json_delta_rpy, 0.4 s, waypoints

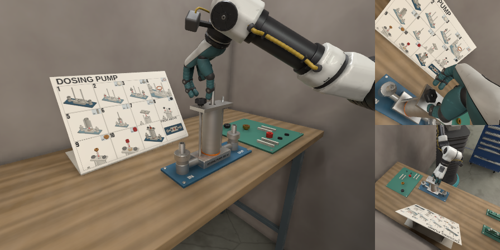R 568 -331 1045, -11 -14 -98, 75 -66 1, 40, tips 15 20 124, 24 75 125, 6 74 126, -10 41 59, -22 40 53. Base. Camera 542 182 1133, 11 -94 -33, -99 -12 -1

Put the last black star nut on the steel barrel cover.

{"arm": {"position": {"x": 17.4, "y": -46.8, "z": 31.5}, "rotation": {"roll": 2.2, "pitch": -1.1, "yaw": -2.6}, "grip": 0.42, "thumb": {"thumb_x": 0.1, "thumb_y": -1.3, "thumb_z": 0.0}, "index": {"index_x": -0.5, "index_y": -0.3, "index_z": 0.0}, "middle": {"middle_x": -0.1, "middle_y": 0.8, "middle_z": 0.0}, "ring": {"ring_x": 0.0, "ring_y": 0.9, "ring_z": 4.9}, "little": {"little_x": 0.4, "little_y": -1.1, "little_z": 5.2}}, "base": {"forward": 0.1, "left": 0.0, "turn_left": 0.0}}
